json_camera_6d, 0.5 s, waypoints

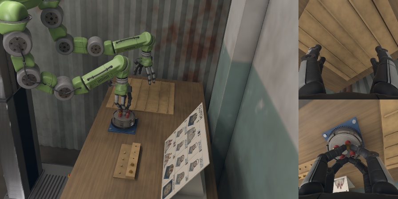R -138 41 1614, 1 88 48, 46 -43 78, 5, tips 19 -11 147, 18 11 147, -18 6 145, -18 -5 145. L -31 -141 1897, -8 86 51, -64 -44 63, 126, tips 18 76 146, 18 -76 146, -18 -71 147, -18 72 147. Base. Camera 975, 8 -86 -51
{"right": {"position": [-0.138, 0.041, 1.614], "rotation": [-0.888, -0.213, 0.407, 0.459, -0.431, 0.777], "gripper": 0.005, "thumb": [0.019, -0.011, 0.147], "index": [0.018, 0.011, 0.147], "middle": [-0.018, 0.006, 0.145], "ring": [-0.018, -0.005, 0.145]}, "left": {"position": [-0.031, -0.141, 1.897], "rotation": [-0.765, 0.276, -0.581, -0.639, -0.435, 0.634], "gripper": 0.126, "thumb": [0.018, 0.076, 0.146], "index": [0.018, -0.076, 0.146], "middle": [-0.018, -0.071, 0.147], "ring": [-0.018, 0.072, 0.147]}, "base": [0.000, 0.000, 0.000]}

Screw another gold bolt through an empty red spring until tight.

{"right": {"position": [-0.140, 0.044, 1.610], "rotation": [-0.711, -0.325, 0.623, 0.703, -0.318, 0.636], "gripper": 0.000, "thumb": [0.018, -0.001, 0.143], "index": [0.019, -0.003, 0.141], "middle": [-0.018, -0.005, 0.140], "ring": [-0.018, 0.006, 0.140]}, "left": {"position": [-0.030, -0.141, 1.897], "rotation": [-0.765, 0.277, -0.581, -0.639, -0.436, 0.634], "gripper": 0.126, "thumb": [0.018, 0.076, 0.146], "index": [0.018, -0.076, 0.146], "middle": [-0.018, -0.071, 0.147], "ring": [-0.018, 0.072, 0.147]}, "base": [0.000, 0.000, 0.000]}
